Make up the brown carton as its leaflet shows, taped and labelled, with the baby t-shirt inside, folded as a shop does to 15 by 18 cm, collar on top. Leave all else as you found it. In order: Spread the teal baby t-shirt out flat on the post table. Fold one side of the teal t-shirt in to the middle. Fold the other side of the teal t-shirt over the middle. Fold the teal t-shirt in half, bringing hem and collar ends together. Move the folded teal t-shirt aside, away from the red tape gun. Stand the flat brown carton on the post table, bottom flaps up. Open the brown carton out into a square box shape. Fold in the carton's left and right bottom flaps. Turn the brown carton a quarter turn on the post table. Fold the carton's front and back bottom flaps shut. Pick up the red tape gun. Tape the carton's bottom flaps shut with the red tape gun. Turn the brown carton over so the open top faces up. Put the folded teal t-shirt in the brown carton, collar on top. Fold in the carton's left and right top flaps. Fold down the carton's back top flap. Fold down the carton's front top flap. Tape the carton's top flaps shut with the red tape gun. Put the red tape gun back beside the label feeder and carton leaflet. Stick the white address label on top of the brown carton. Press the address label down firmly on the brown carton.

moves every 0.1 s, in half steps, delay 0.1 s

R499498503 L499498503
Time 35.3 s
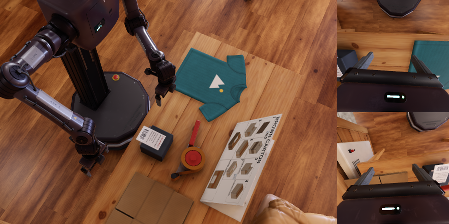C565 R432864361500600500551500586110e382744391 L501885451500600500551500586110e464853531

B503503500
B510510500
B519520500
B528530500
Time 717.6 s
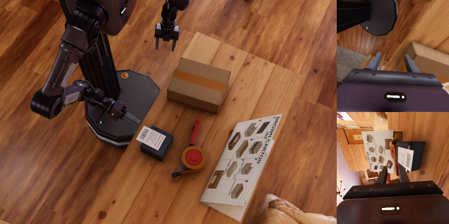C565 R471871407585529455471595508031e393796398 L500870506491597477599507492066e534787589

R480524505495498479500e465546550
R482528504495500480500e470546553
R485528505494500483500e477546555
R487526506495500485500e484542552
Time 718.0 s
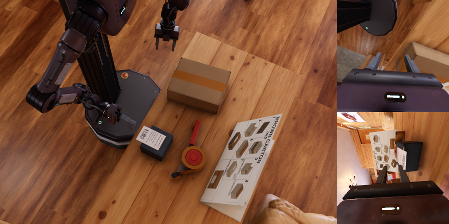C565 R467877407588514455487599504028e386806410 L500870506491597477599507492066e534788589

R491524505497500486500e491538546
R494524502499500490500e494532538
R498522501497500492500e499526532
R501520502498500494500e502524529
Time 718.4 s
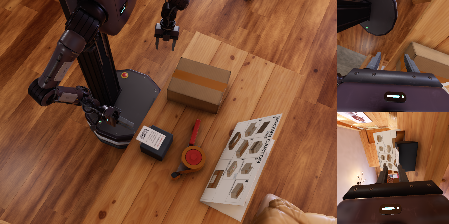C565 R465882408589504455496600501028e384813419 L500870506491597477599507492066e534788589

R503518501498500494500e501520527
R504516499e502518525
R502512499499500498500e501512521
R502508499499500498500e500508517
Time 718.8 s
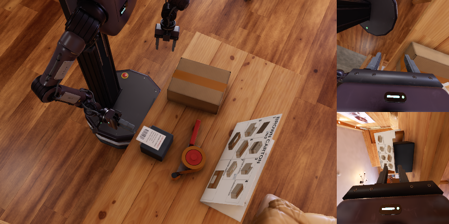C565 R466886408589501455499600500028e384817423 L500870506491597477599507492066e534788589

hold
hold
hold
R500500500
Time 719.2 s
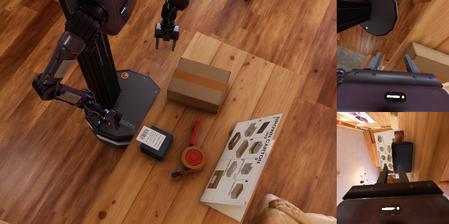C565 R466887407589500455500600500028e384818425 L500870506491597477599507492066e534787589

R504498499500500500497e497500503
R511498496e496500506
R515498495e498502505
R517498494e501502502
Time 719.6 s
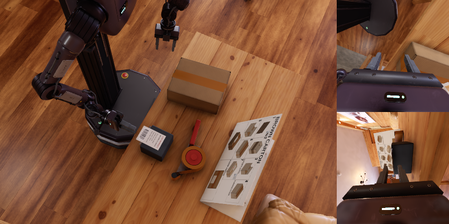C565 R469887406589500455500600500028e384818426 L500870506491597477599507492066e534787589

R518498492e502502499
R520498491e502502499
R520498491500498500496e503504501
R518498492
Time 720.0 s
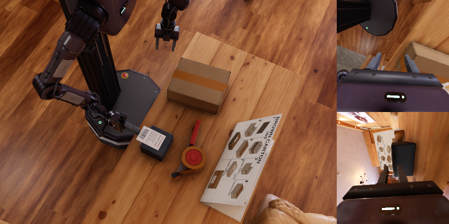C565 R473887404590500456500600500021e384818427 L500870506491597477599507492066e534787589

R515498495500500500500
R511498496
R506500498
R502500499
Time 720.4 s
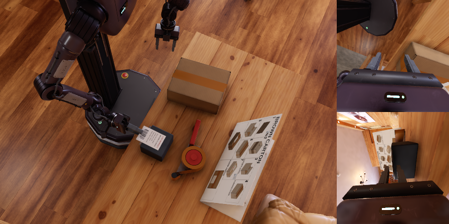C565 R476887403590500456500600500021e385819426 L500870506491597477599507492066e534787589

hold
hold
R499498503500500500496
hold
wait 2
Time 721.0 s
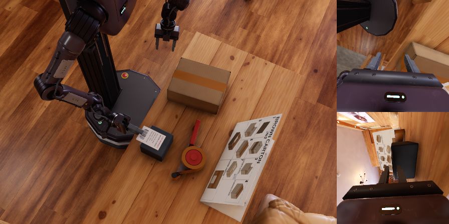C565 R476887403590500456500600500017e385819426 L500870506491597477599507492066e534787589

R498498501500500500496
hold
R498498501500500500497
hold
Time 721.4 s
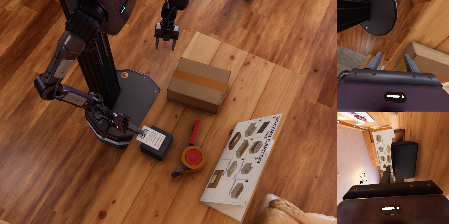C565 R476887403590500456500600500010e385819426 L500870506491597477599507492066e534787589

R499500503500500500497
hold
R499498503499500498497
R498498501
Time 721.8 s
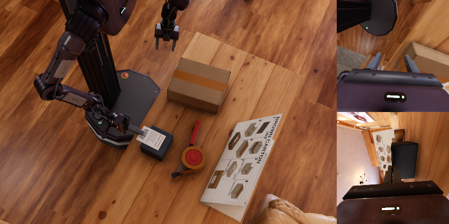C565 R476887403590500456500600500000e385819426 L500870506491597477599507492066e534787589

hold
R498500501501500502500
hold
hold
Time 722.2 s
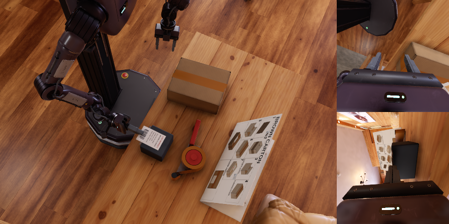C565 R476887403590500456500600500000e385819426 L500870506491597477599507492066e534787589

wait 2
R496498501
R494496502
R493494505
R489494506
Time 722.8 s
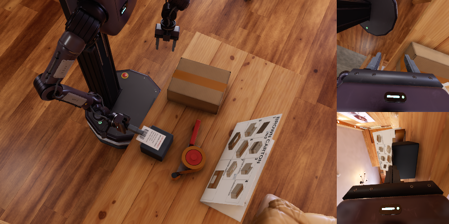C565 R476886403590500456500600500000e385818426 L500870506491597477599508492066e534787589

R487492506
R491490505e487494506
R493490505e486494509
R494490506e489494506
